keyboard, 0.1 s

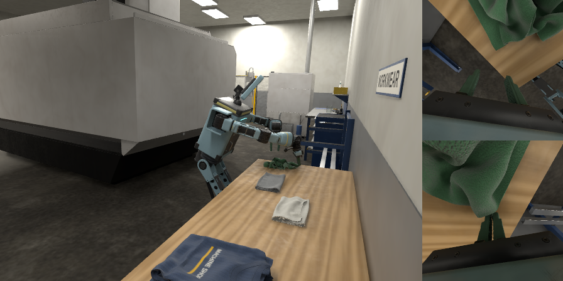R 729 617 2106, 27 96 7, 3 -9 100, 5. L 565 545 2275, 2 100 0, -99 2 -16, 55. Base. Camera 1449, 0 20 98, 100 -2 0

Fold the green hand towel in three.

R> d1 r1 s4 i1 e3 z2 L> f1 s2
